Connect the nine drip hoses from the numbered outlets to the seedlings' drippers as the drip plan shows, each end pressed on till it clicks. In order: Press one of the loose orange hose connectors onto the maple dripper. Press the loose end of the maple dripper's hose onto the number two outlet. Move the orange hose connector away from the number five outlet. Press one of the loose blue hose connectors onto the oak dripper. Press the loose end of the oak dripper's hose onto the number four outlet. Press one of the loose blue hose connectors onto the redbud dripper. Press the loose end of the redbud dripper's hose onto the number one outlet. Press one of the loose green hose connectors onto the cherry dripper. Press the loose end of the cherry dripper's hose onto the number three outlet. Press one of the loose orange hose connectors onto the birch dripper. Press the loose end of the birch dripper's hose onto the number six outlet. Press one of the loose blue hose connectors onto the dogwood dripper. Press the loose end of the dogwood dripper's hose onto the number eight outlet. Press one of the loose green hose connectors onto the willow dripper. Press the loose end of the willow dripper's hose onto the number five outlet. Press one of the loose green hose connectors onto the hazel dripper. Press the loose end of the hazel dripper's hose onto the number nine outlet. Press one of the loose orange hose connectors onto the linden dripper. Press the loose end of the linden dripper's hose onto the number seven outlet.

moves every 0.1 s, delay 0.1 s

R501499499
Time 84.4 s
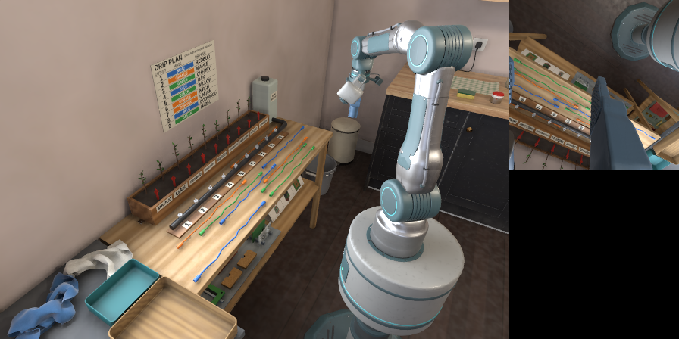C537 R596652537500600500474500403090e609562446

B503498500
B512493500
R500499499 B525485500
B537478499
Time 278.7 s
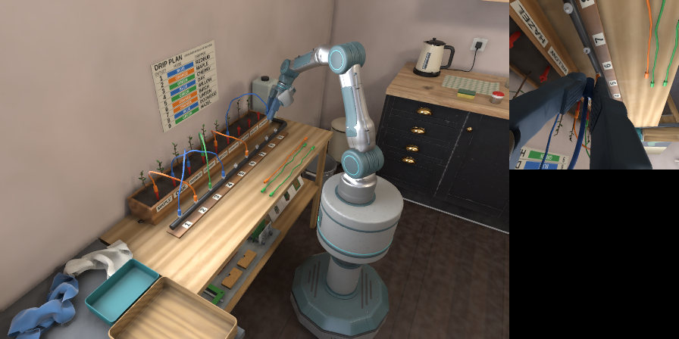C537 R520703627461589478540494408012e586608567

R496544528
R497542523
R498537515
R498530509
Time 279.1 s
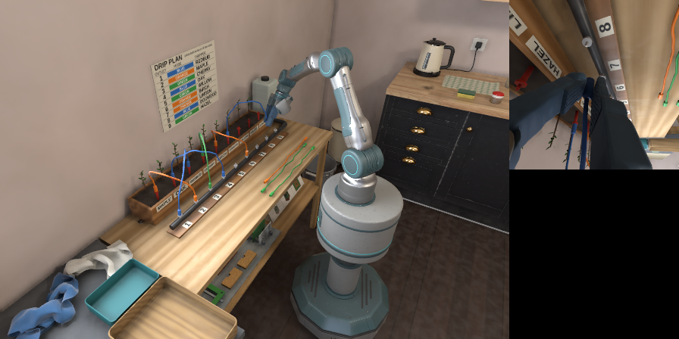C537 R518721639461589478539495408012e581617580

R499524504
R500520502
R501511500
R501504499
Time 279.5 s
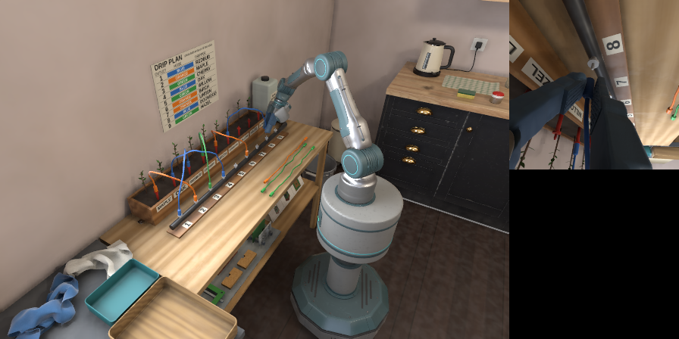C537 R517731641461589478539495408012e579620584

hold
hold
hold
R501500498499500500500
R501502498498500500500
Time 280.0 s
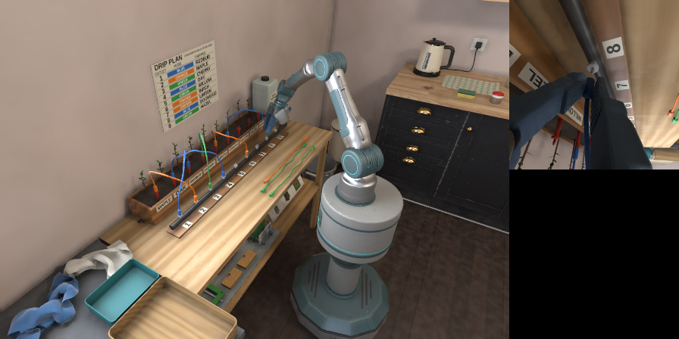C537 R518731641461589479539495408012e579620584

R501504498498500500500
R501504498498501500500
R501504498
R501504498
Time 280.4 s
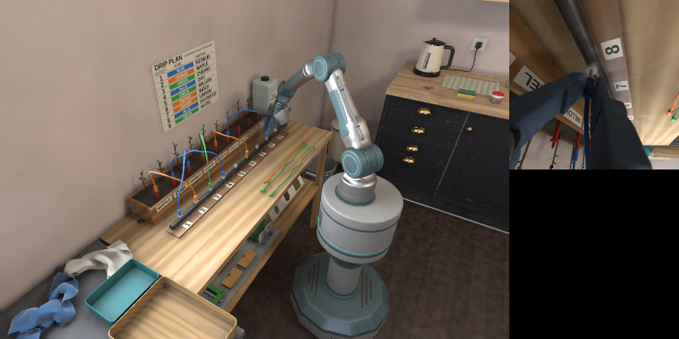C537 R518733640461589476538492408012e579622586

R501505499
R500505499
R500504499
R500504499
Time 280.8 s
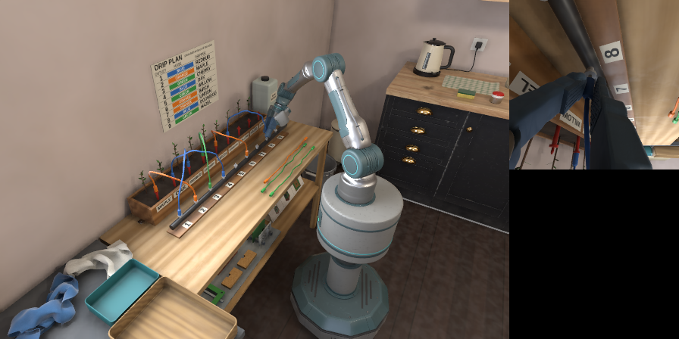C537 R518736640461589476538492408012e578623587

R501506499
R501507499
R501508498500500500500
R501508498
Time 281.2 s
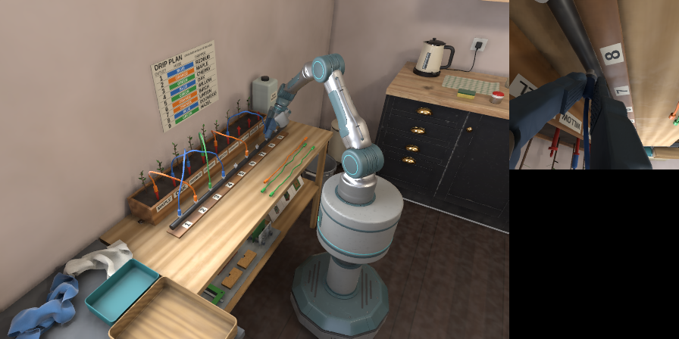C537 R518737640460589476539493408012e578623587

R500509498
R500511498
R500499499
hold
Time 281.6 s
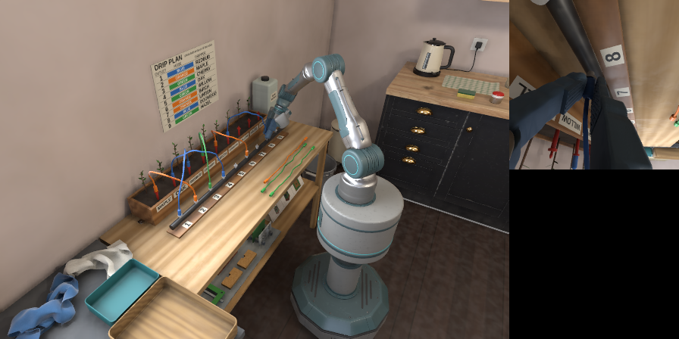C537 R518737640459588477539493408012e578624588

hold
R500499498
hold
hold
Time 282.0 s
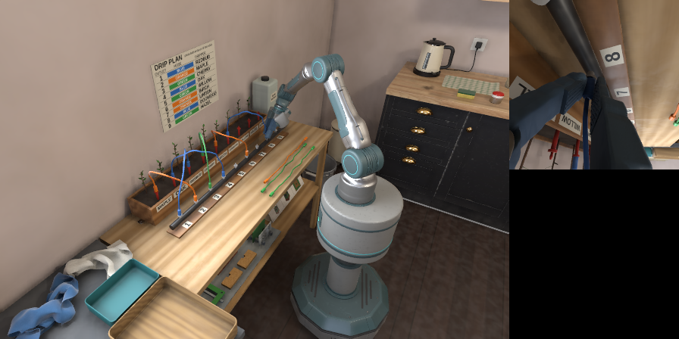C537 R518737640460589476539492408012e578624587

R500497498
R500496498
hold
hold
R501498499
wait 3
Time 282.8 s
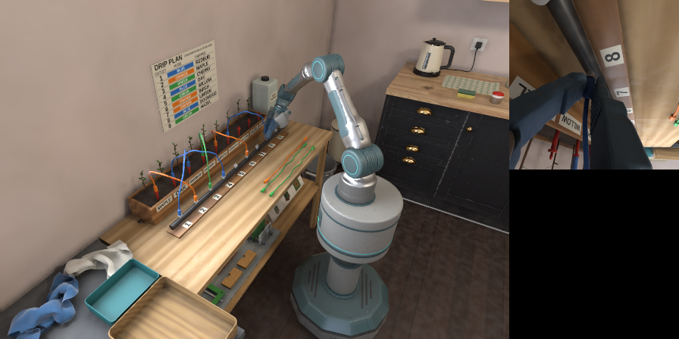C537 R518737640460589476539492408012e578623587

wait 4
R501499499500500500514
R501499499500500500512
hold
hold
R502498500
R509494501
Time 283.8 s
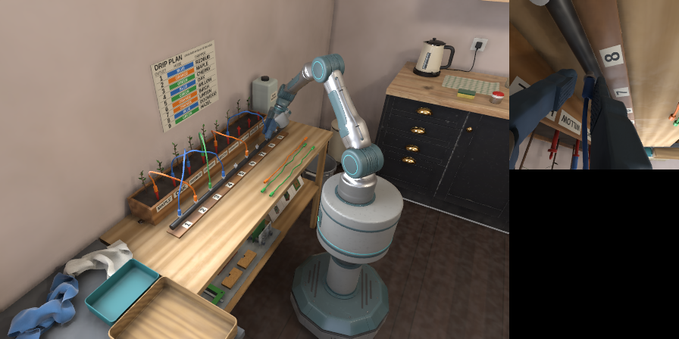C537 R518737640461589476539492408024e578623587

R517490503501499499500
R525489503503498497500
R528491502505496494500
R528493499508495490500
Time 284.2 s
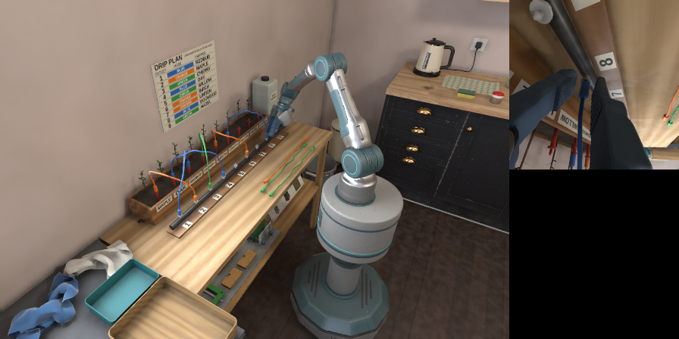C537 R525734642463590478540494409024e582620585

R526495496510494487500
R524495494512493485500
R524495495512493485500
R524494495512492485500
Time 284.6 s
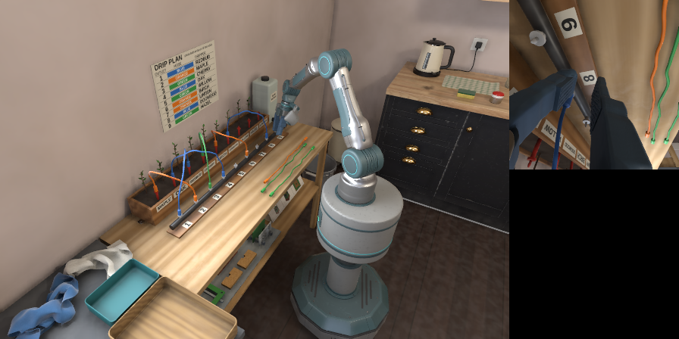C537 R535733641479597487546498411024e583616580

R525495496512493485500
R525495496512493485500
R525496495512493485500
R525496495512492485500
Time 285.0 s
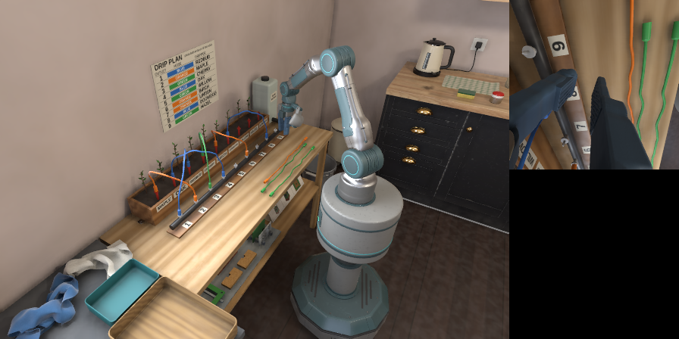C537 R546731640502600504556503417024e583610570

R525497495512493485500
R524497495512493486500
R524498494511493486500
R524498494511493485500
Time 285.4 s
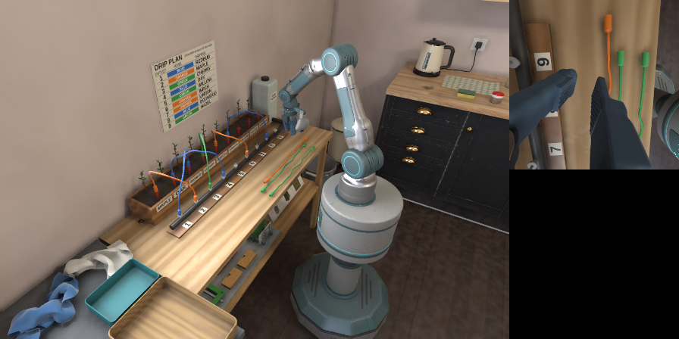C537 R554731638518597519563504423024e583607565

R524499494512493485500
R523498495512493485500
R524497495512493486500
R524498495512493486500
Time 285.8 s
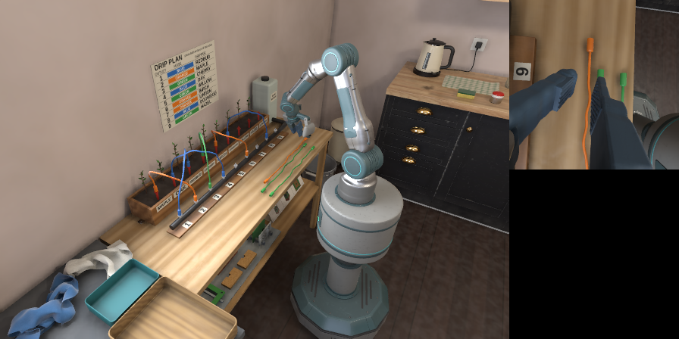C537 R565730636535585539572502431024e582605560

R524498494512493485500
R523497494512493485500
R523498495512493485500
R523502495512493486500
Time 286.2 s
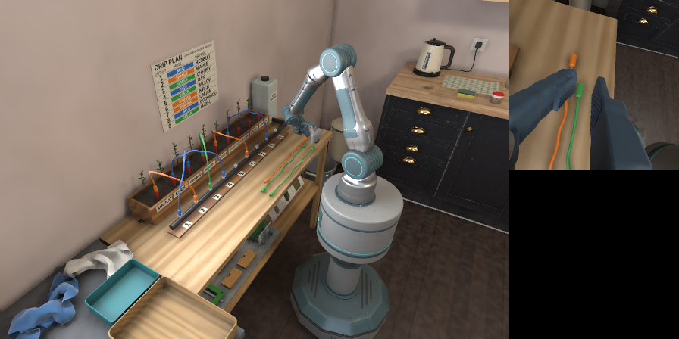C537 R574730634546569556579498439024e579606559

R520507495511493486500
R516515495510494488500
R512521496508495490500
R508523497506497493500
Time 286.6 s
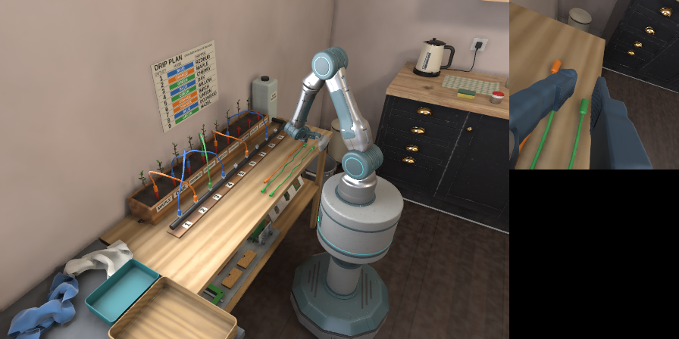C537 R582735633550551570584492446024e569614566

R505519498504498495500
R503510498
hold
hold
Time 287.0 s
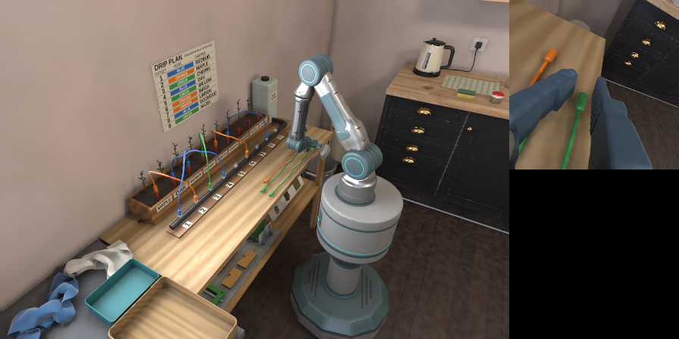C537 R583741632551545573584489448024e563620571

R500499499
R500500500500500500494
R500504500500501500500
R501509499500502500500
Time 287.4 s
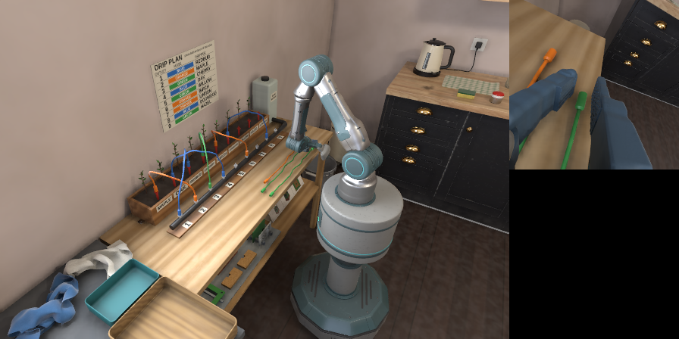C537 R583742632551545573584489447024e563620571

R501512499
R501511499
R501508498
R501506498
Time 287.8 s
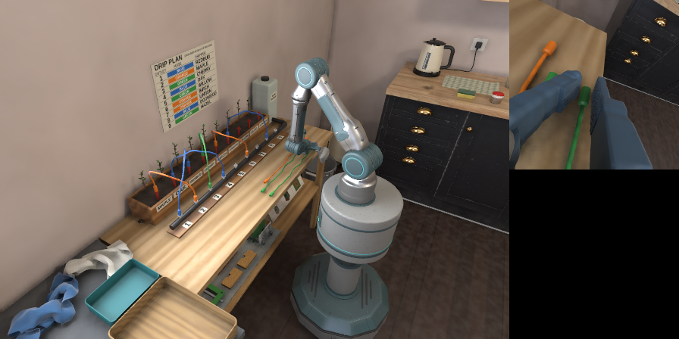C537 R583746633553545572583489446018e560624574

hold
hold
R501500499
R501500499500500500482
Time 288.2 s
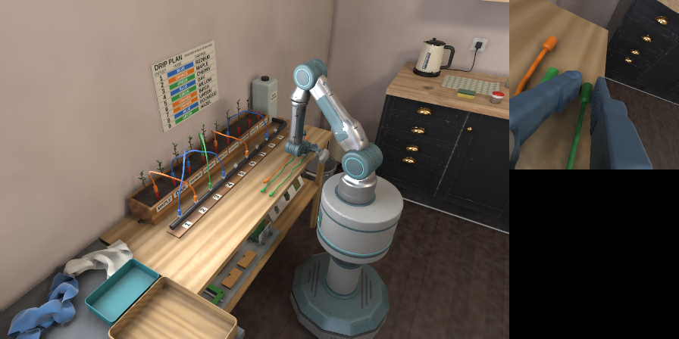C537 R583748632553545572583489446018e558625575

hold
hold
hold
hold
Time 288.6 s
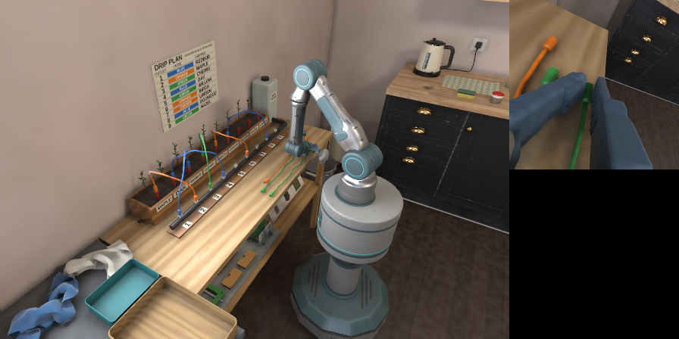C537 R583748632553544572583489446012e558625575

hold
R500490500
R497480501498501502500
R485472507495502505500
R473470513491503509500
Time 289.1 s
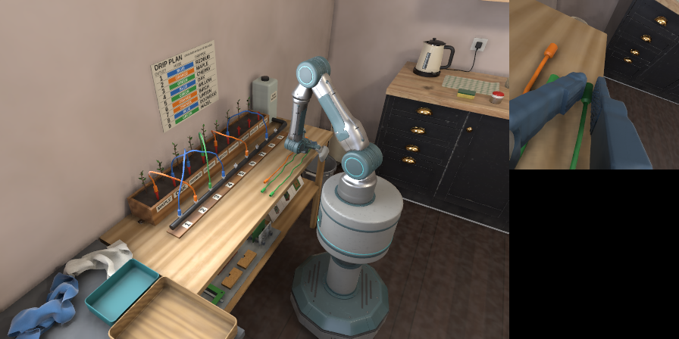C537 R582743633553547571583489445012e561622573

R463471519488504511500
R459472520486504513500
R457472521485503514500
R456471521485503514500
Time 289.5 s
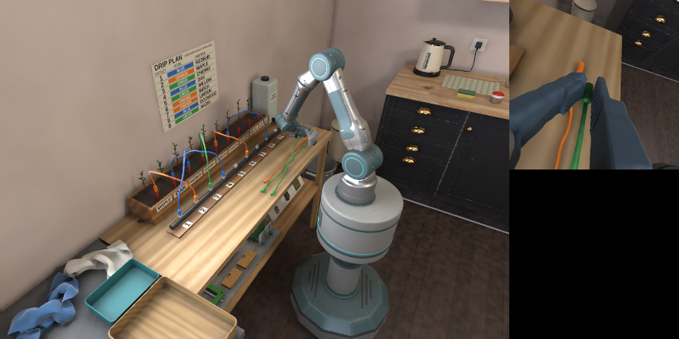C537 R567732641548566558581492442012e572611564

R457472521486503514500
R457473520486503514500
R458472519486504514500
R458471519485504513500
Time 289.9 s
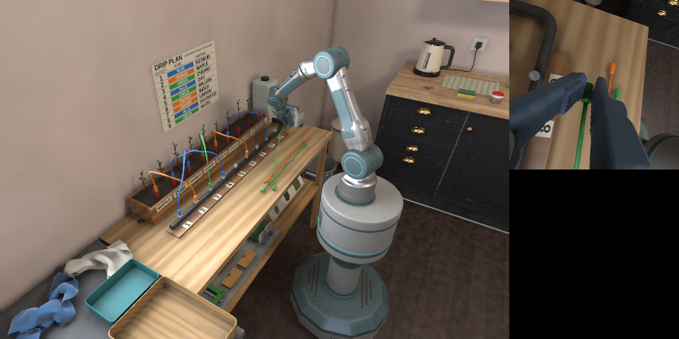C537 R547719650534586538579496439012e576610565

R457472519485504513500
R457473519485504513500
R457474516485504514500
R456475513485504514500
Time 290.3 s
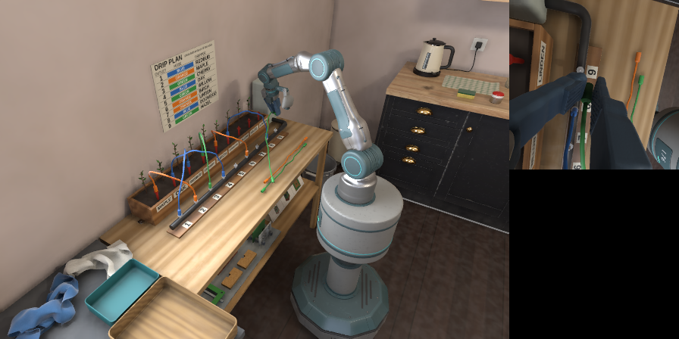C537 R529708658519597517576497435012e572617575

R455478508485504513500
R454483500485504513500
R454491487485504513500
R455497475485505514500
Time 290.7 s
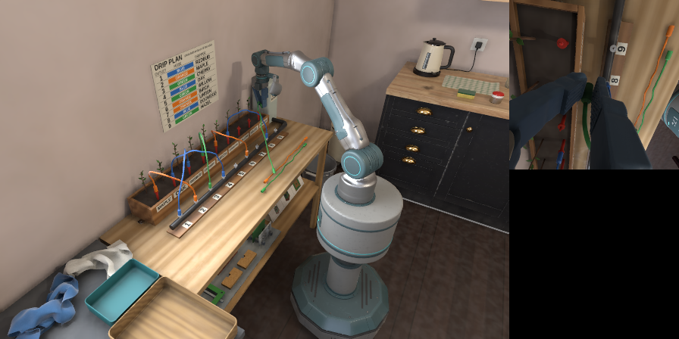C537 R512700660503600499574497433012e567626583

R457503466485505514500
R460507462485504513500
R462510461484504513500
R465513462485504512500
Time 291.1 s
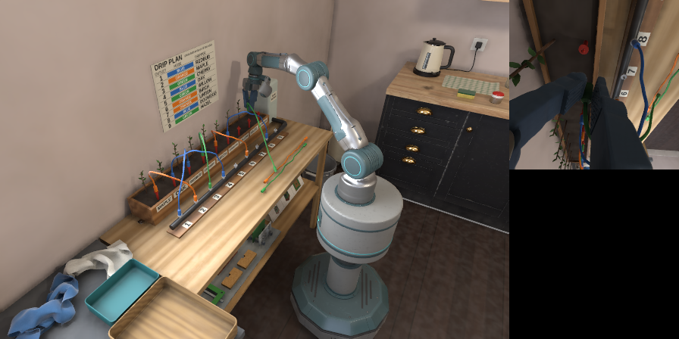C537 R492702646481595477570496429012e562631586

R473517469488504509500
R482520476491503506500
R490522485494502504500
R496520492
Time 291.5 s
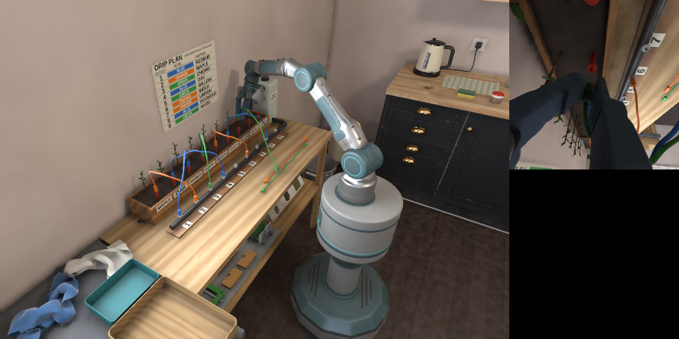C537 R483708637471590466568494427012e561632586

R500513496
hold
R501500498500500500500
hold
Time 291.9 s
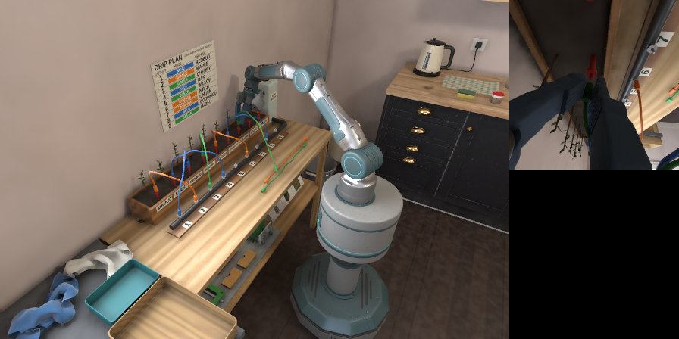C537 R482713636470589465568494427012e560633586

hold
R502501498
R502503498
R502504498499500501500
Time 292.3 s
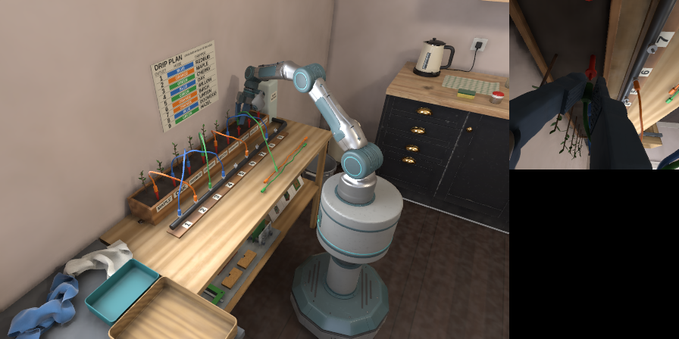C537 R483714636470589465568494427012e560633586

R501504498
R501505498
R501505498
R501505499
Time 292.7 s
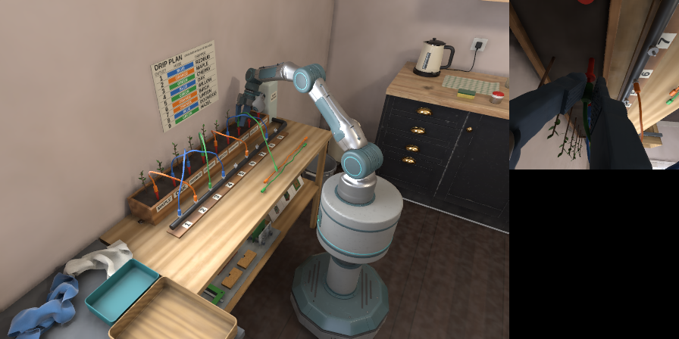C537 R483717636469588464568494427012e560634587

R501505499
R501505498
R501506498
R501507498
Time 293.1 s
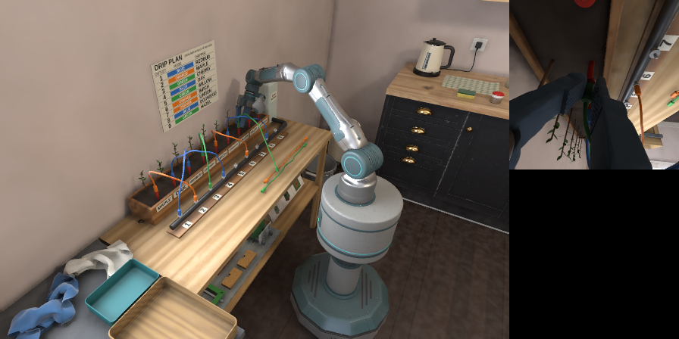C537 R483718636468588464568495427012e560634587

R501509498
R501510498
R501510498
R500499499500500500500
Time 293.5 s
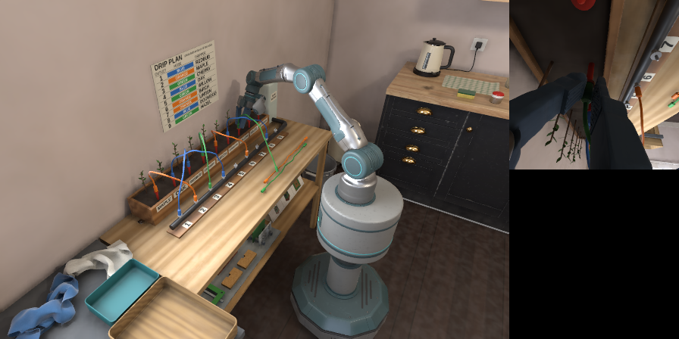C537 R483719636468588464568495427012e560635588

R501499499500500499500
hold
R501499499501500499500
hold
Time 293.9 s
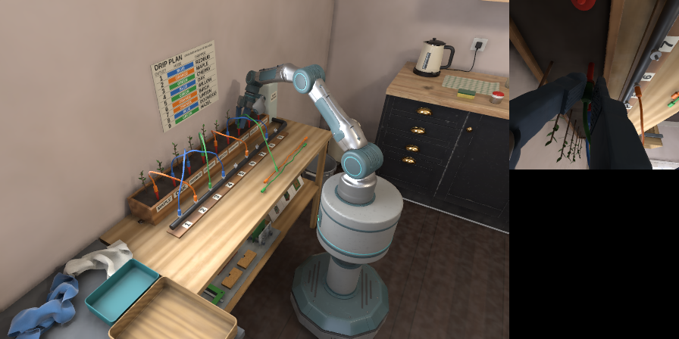C537 R483719636468588464568495427012e560635588

hold
R501498498501500499500
R501496498
hold
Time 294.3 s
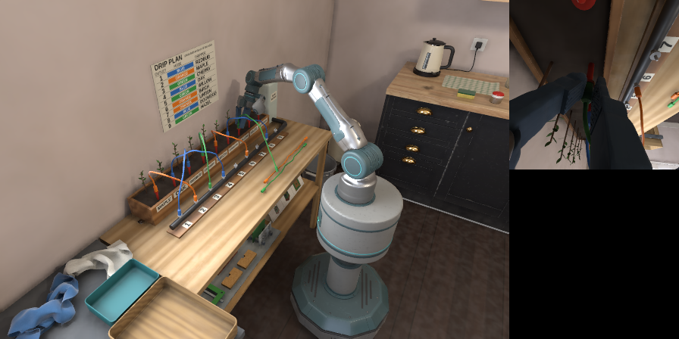C537 R483719636470588465568494427012e560634587

hold
R501496498500500500514
R501496498500500500512
hold
hold
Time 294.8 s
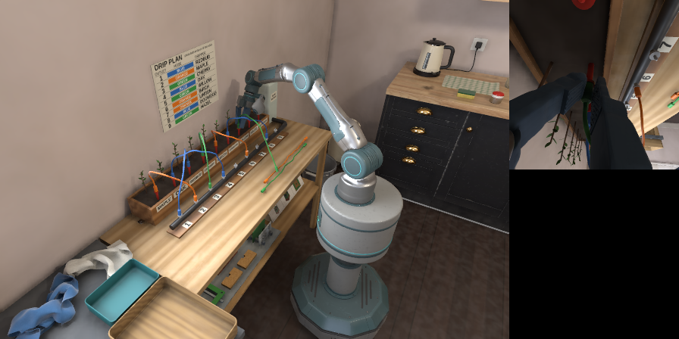C537 R483719636470589465568494427014e560634587

hold
hold
R504497502
R511494507
